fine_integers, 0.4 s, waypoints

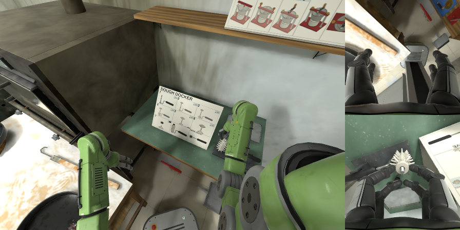R 412 -420 134, 3 -3 -100, 86 51 1, 27, tips 18 -22 146, 18 22 146, -18 8 142, -18 -8 142. L 394 201 129, 0 0 -100, 0 -100 0, 126, tips 18 74 147, 18 -74 147, -18 -74 147, -18 74 147. Base. Camera 107 -19 812, 62 -15 -77, -24 -97 0
41229,-41993,13376,15294,26944,-158,2731,1801,-2151,14624,1842,2180,14644,-1842,845,14210,-1842,-823,14198,39400,20070,12901,-31411,-3,25,12610,1842,7401,14657,1842,-7408,14653,-1842,-7408,14653,-1842,7408,14653,0,0,0

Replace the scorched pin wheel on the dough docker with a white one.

41960,-43205,17376,15361,26878,-169,6852,1802,-4465,14636,1842,4374,14657,-1842,4204,14637,-1842,-4182,14626,39384,20040,12972,-31416,-2,10,12610,1842,7401,14657,1842,-7409,14653,-1842,-7409,14653,-1842,7409,14653,11,-13,8
